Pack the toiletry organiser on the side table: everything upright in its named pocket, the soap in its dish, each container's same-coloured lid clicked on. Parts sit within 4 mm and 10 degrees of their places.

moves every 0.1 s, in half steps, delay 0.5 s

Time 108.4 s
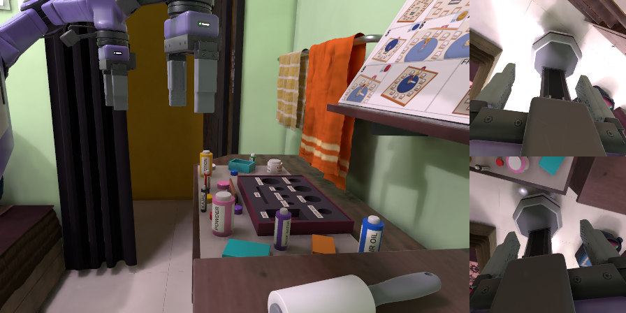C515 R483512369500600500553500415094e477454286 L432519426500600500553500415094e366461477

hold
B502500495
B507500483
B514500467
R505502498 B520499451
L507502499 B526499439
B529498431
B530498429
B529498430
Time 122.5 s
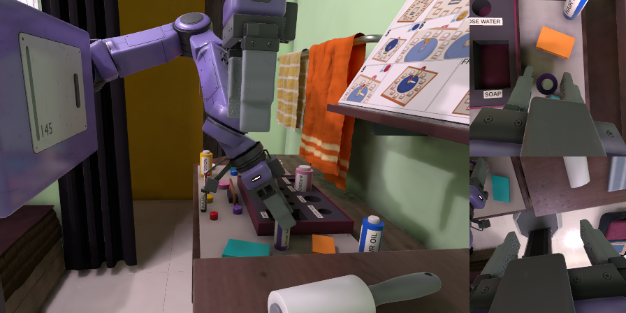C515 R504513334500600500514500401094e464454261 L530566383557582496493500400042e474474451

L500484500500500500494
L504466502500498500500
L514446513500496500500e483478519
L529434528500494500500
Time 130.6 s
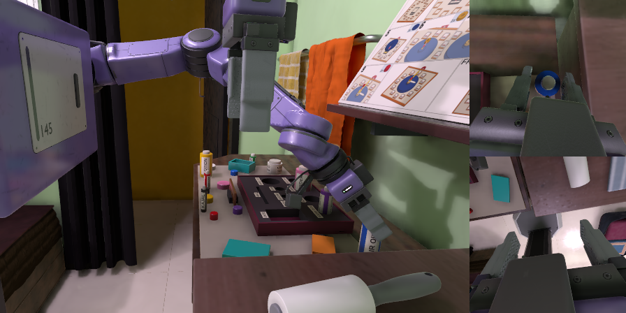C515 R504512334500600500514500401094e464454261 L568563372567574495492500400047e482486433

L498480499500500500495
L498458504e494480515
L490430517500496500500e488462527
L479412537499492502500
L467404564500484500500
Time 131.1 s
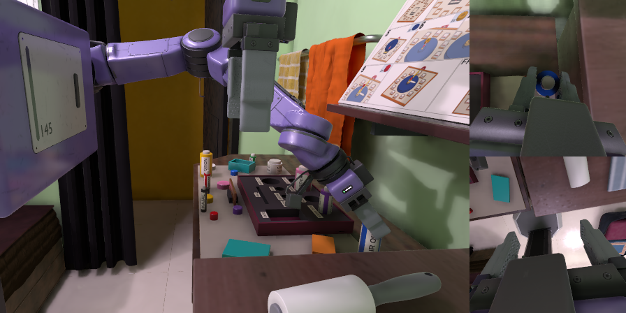C515 R504513334500600500514500401094e464454261 L568563372567574495492500400034e482486432

L459412591500476500500
L455426611500472500500
L456440625499468502500
L459450633501466503500
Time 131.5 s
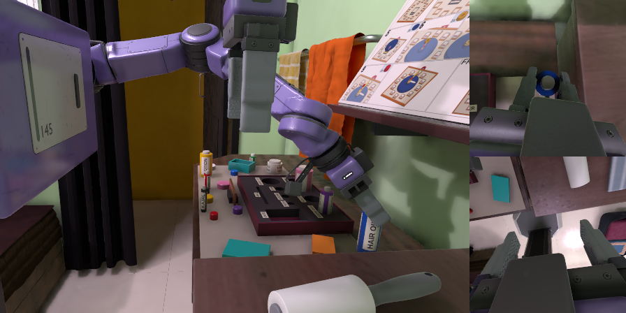C515 R504513334500600500514500401094e464454261 L568555374567574496493500400034e481483434

L463458637502464501500
L468464641502464501500
L470468642500464500500
L475472644500464500500e447488566
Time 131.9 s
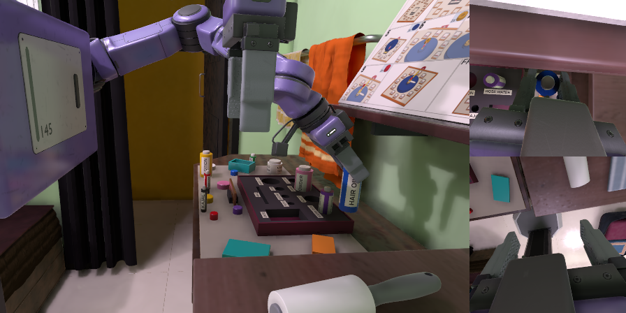C515 R504513334500600500514500401094e464454261 L561541389567574504506500400034e475471445

L477478645500464500500
L483484648500464500500
L487490647500464500500
L493502648501464503500
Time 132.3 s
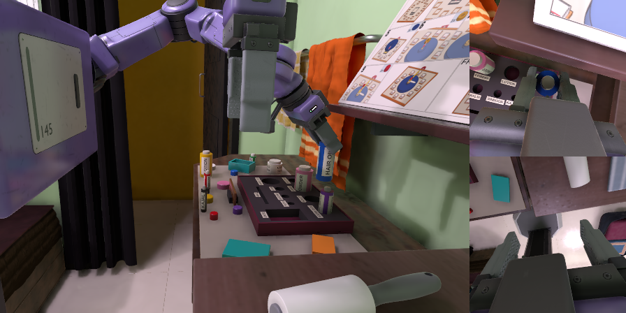C515 R504513334500600500514500401094e464454261 L555534409565574516524500403034e466464457

L497518645501464503500
L503542632502466501500
L508566615500472500500
L509592587501478498500
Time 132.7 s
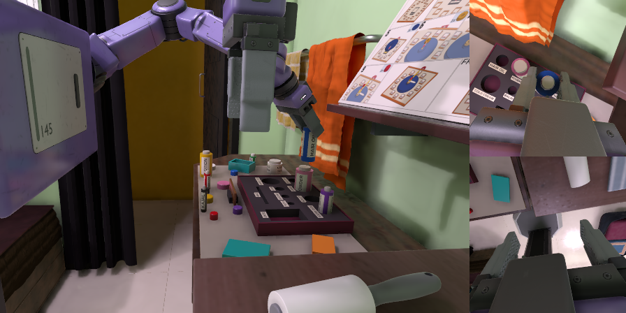C515 R504513334500600500514500401094e464454260 L551530436560574530545499411034e457462468

L508606561500486500500e526554510
L505600533
L502578514
L501546503
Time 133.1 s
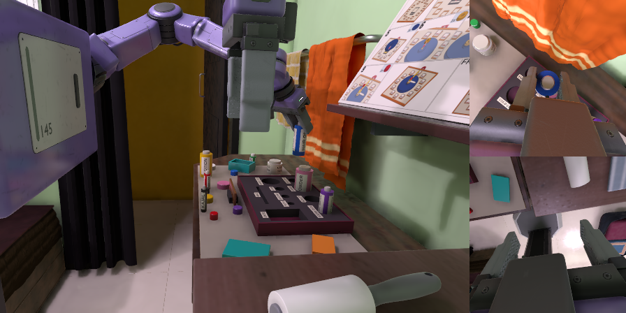C515 R504512334500600500514500401094e464454260 L551534460552575541562500422034e452464474

L498520499
hold
hold
L500500500500498500500
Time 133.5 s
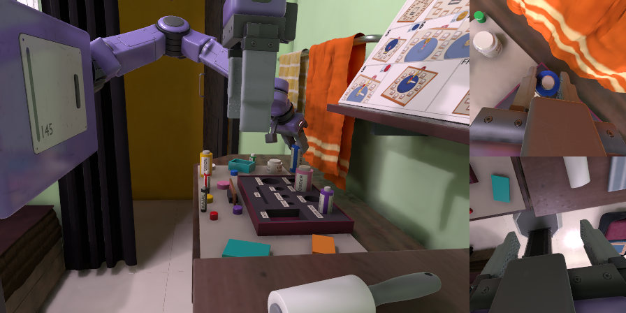C515 R504513334500600500514500401094e464454260 L552551470548575545568500427034e456472476

hold
hold
hold
L499502497503500499500
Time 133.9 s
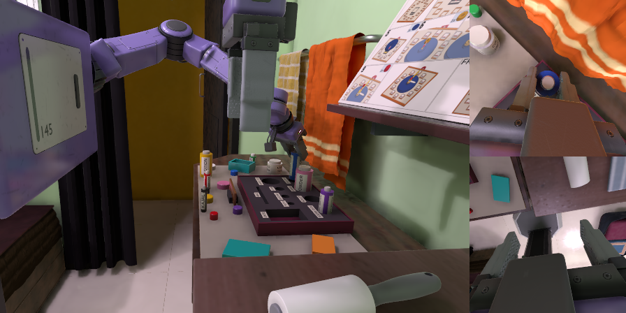C515 R504512334500600500514500401094e464454261 L552555470549575545568500427034e457475476

L500506496
L499510497
L499510497
L498512499
L498512499
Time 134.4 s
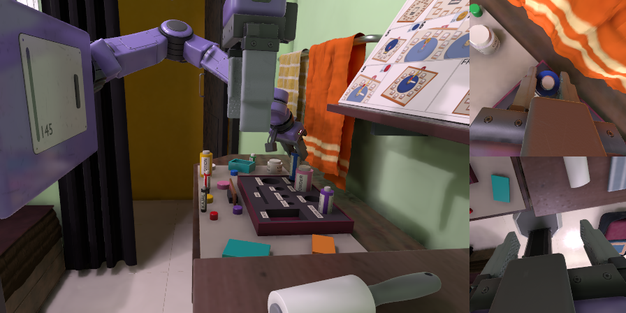C515 R504513334500600500514500401094e464454261 L552555470548575546569500428034e458475476

L500512500
L500512500
L500510500
L498512499
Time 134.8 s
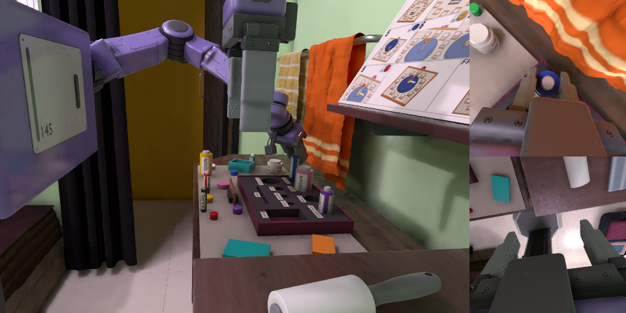C515 R504513334500600500514500401094e464454261 L552556470548574547569500428034e458475475

L498512499
L498512499
L500512500
hold
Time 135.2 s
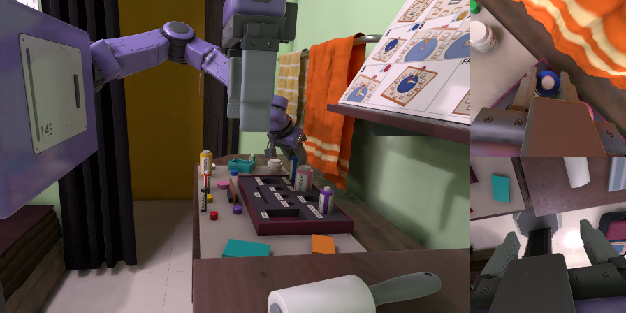C515 R504513334500600500514500401094e464454261 L552558470548574547569500428034e459476475

hold
hold
L498500499
hold
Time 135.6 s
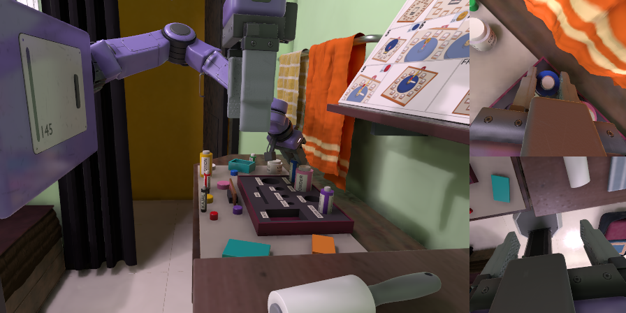C515 R504513334500600500514500401094e464454261 L552560470549574547569500428034e460477475

hold
hold
hold
hold
L499500497
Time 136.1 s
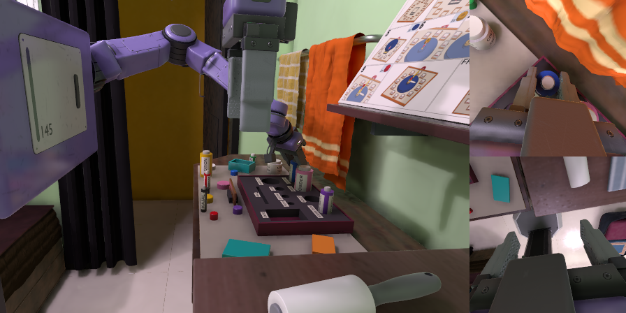C515 R504513334500600500514500401094e464454261 L552561470549574547569500428034e460478475

hold
hold
L498500499499500502510
L498500499499500502509
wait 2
L500490500
L500474500499502497500
L498452504498500499500
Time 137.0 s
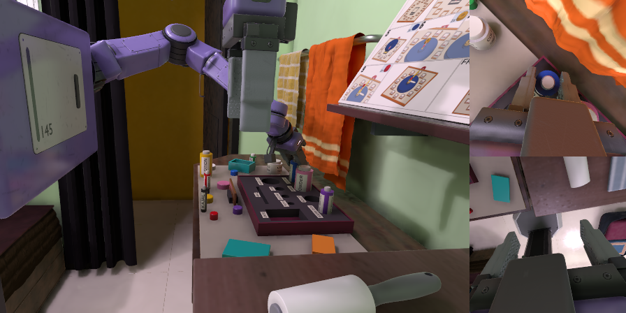C515 R504513334500600500514500401094e464454261 L552562470548574547569501428044e460478475

L495434511497498503500
L492434527492492508503
L487452549485486513500
L480476570478480519516
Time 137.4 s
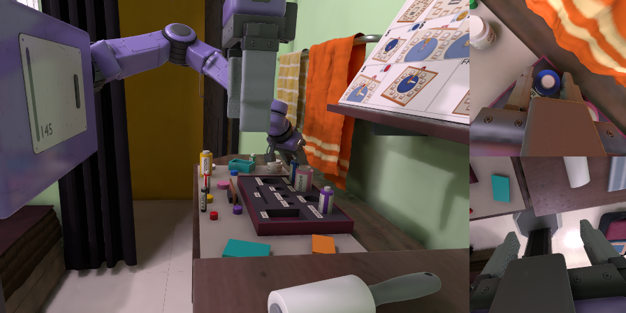C515 R504513334500600500514500401094e464454261 L552561470548574547569501428043e460477475

L476498583475476522500
L476512590472474523506
L475522592471472522500
L475528592469472521500
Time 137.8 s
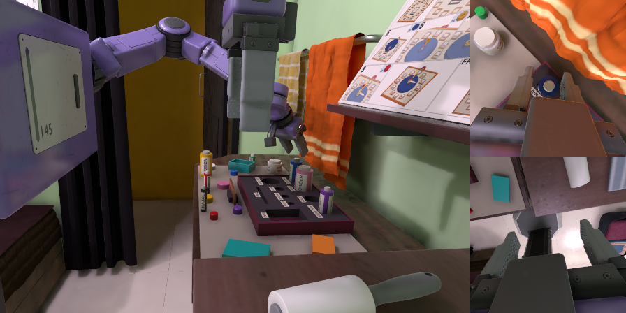C515 R504513334500600500514500401094e464454261 L551551472546576545570500429046e456473476

L473534591469472521500
L474542589470472519500
L475550585471474516500
L481556568475478511500
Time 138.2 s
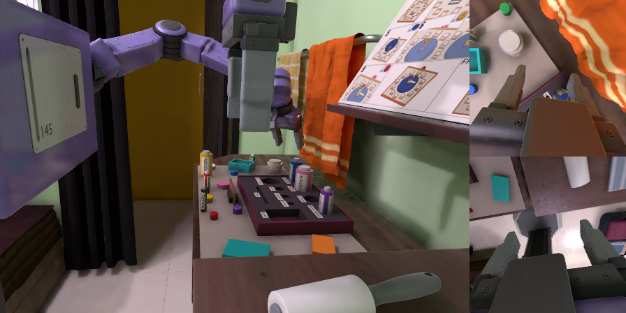C515 R504513334500600500514500401094e464454261 L547550484532586540578500438065e453474480

L488554547483486508500
L494542524491492505500
L498524510
hold
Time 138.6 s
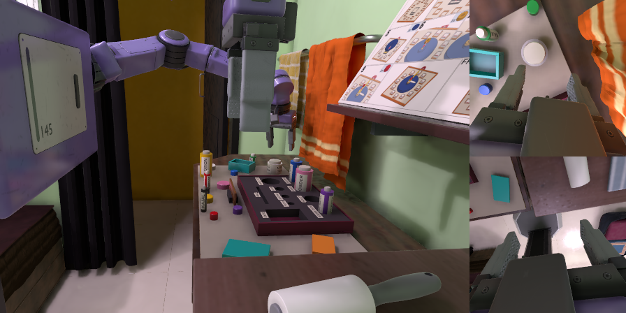C515 R504512334500600500514500401094e464454260 L543556502513596525589500454065e454481481

hold
hold
L500508500
L502518501501500498500
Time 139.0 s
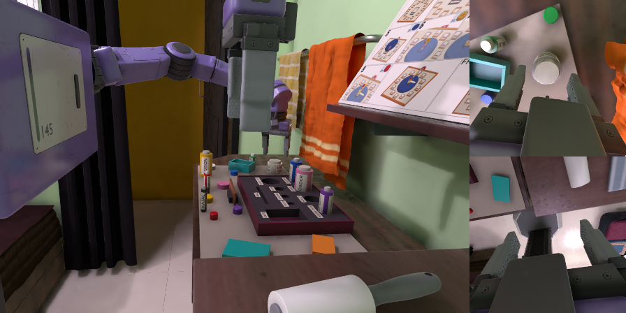C515 R504513334500600500514500401094e464454260 L540565510506599515592500461065e458489480

L502534501
L502544501
L499540502
L500528500
hold
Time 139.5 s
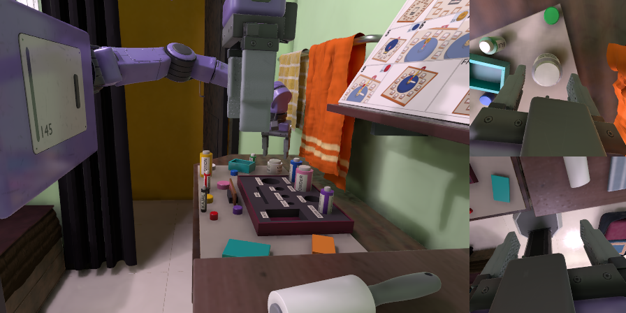C515 R504512334500600500514500401094e464454261 L540566510506599516592500462065e459490480

hold
hold
L500500500500500500483
hold
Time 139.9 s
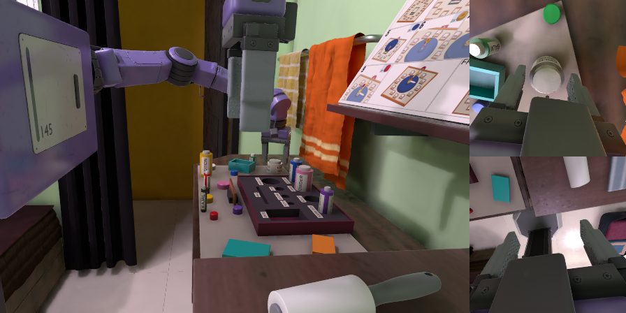C515 R504513334500600500514500401094e464454261 L541571510507598516592500462065e460493480

hold
hold
L498498499500500500494
L496486498
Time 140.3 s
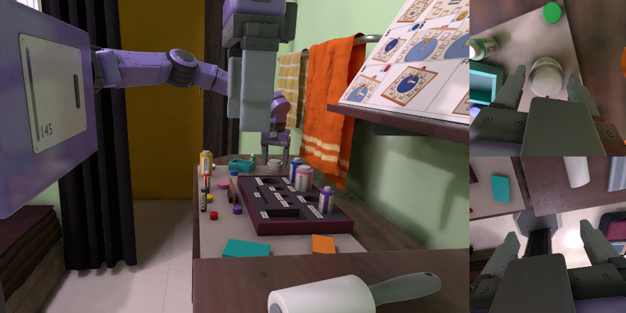C515 R504513334500600500514500401094e464454261 L541574510507598516592499462065e460494479

L492470494
L477454479
L459446455
L447448428
L445456408
L452466391
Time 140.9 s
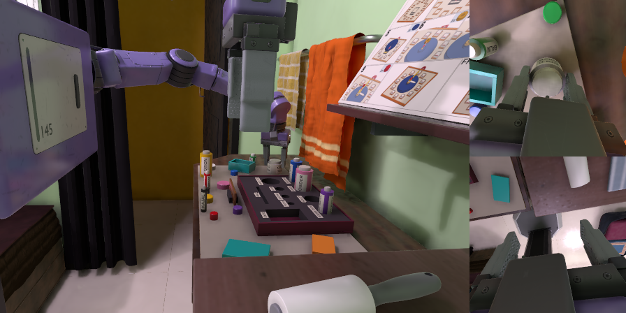C515 R504513334500600500514500401094e464454261 L540574510507598516592500462052e460494480

L462476383
L479482375
L494490375
L510502384
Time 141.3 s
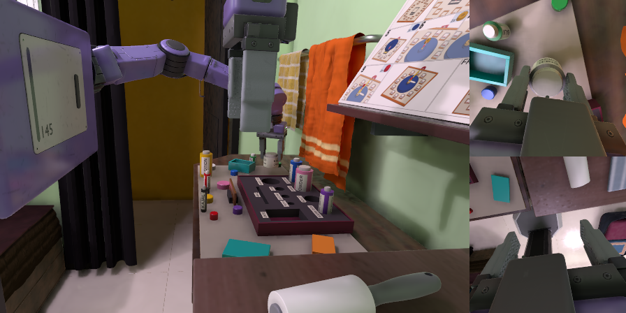C515 R504513334500600500514500401094e464454261 L535565504508598516592499462052e452486485

L520516401
L519528432
L515532461
L507524484
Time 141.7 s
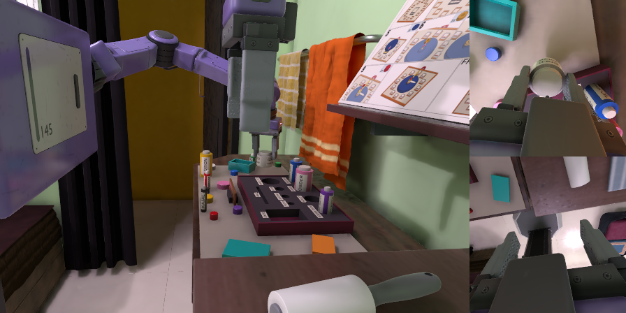C515 R504513334500600500514500401094e464454261 L528561485508598516592499462052e445480487

L502514495
hold
hold
hold
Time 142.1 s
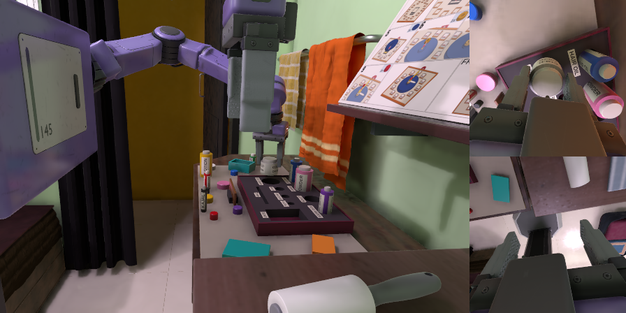C515 R504513334500600500514500401094e464454261 L531562467507598516592500462052e452478482

L500500500
L498504499
L498508499
L498510499
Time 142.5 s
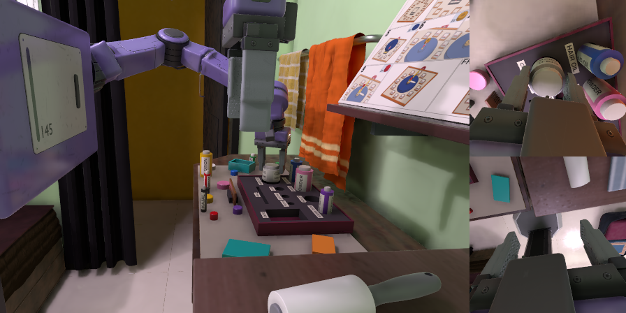C515 R504512334500600500514500401094e464454261 L532566465507598516592500462052e454479481

L500512500
L500512500
L500512500
L500510500
L500510500
L500510500
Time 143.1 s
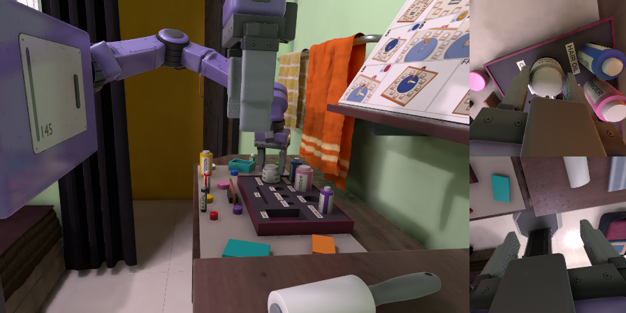C515 R504513334500600500514500401094e464454261 L532566465507598516592499462052e454480481

L500512500
L500512500
L500512500
L500510500
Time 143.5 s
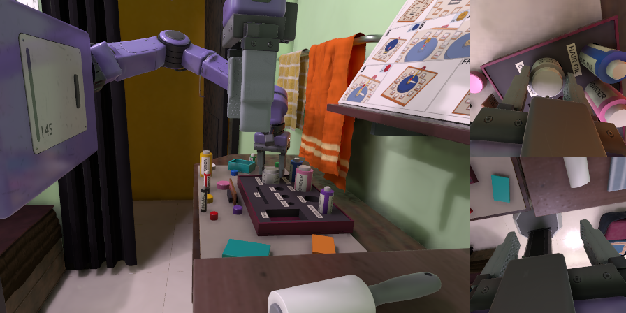C515 R504513334500600500514500401094e464454261 L532569465507598516592500462052e455481481

L500508500
hold
hold
L498502499
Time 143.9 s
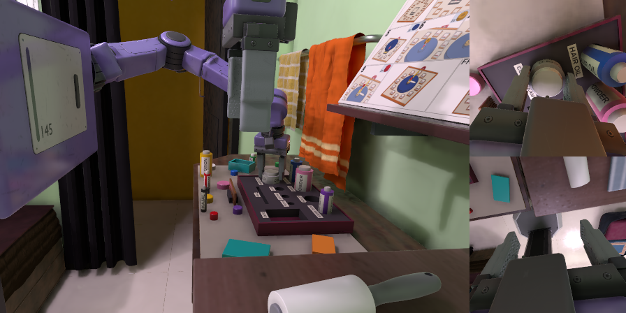C515 R504513334500600500514500401094e464454261 L532571465507598516592499462052e455482481

hold
L498502499500500500510
L500502500500500500509
hold
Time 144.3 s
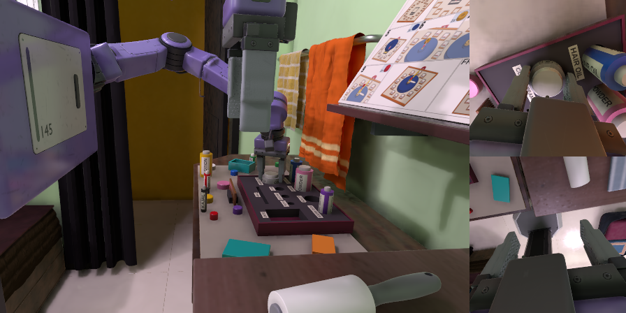C515 R504512334500600500514500401094e464454261 L532572465507598516592500462052e456482480

hold
L500490500
L500472500e494494504
L498452510499498502500e485488509
L495438526499494502500
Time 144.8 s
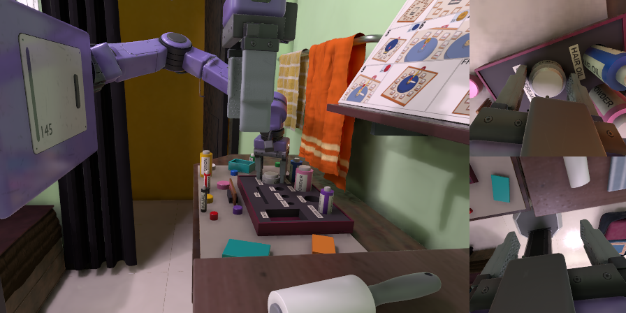C515 R504513334500600500514500401094e464454261 L531573465507598516592500462062e456482480

L491436555497488503492
L484446585492482503500
L479460611490478502486
L477474626490474502500
